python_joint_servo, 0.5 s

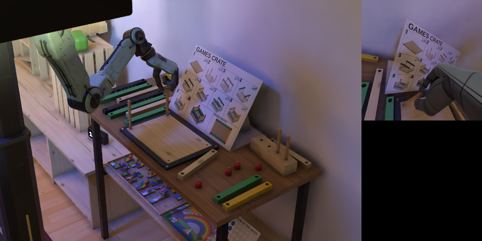R joints -23 16 99 -33 -95 53, 627 120 150, 1 0 -100, 77 -63 1, 10, tips 19 35 148, 21 77 150, 8 53 89, -13 49 79. Torso joints 745. Base. Camera -605 -1615 1289, 51 68 -52, 80 -60 0
arm.servo_j([-0.397, 0.287, 1.732, -0.570, -1.658, 0.927])
arm.gripper.move(0.010)
arm.move_thumb(0.019, 0.035, 0.148)
arm.move_index(0.021, 0.077, 0.150)
arm.move_middle(0.008, 0.053, 0.089)
arm.move_ring(-0.013, 0.049, 0.079)
torso.move(0.745)
base.move(0.000, 0.000, 0.000)

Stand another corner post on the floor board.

arm.servo_j([-0.217, 0.324, 1.816, -0.497, -1.686, 0.729])
arm.gripper.move(0.013)
arm.move_thumb(0.020, 0.034, 0.148)
arm.move_index(0.021, 0.079, 0.150)
arm.move_middle(0.008, 0.053, 0.090)
arm.move_ring(-0.013, 0.049, 0.080)
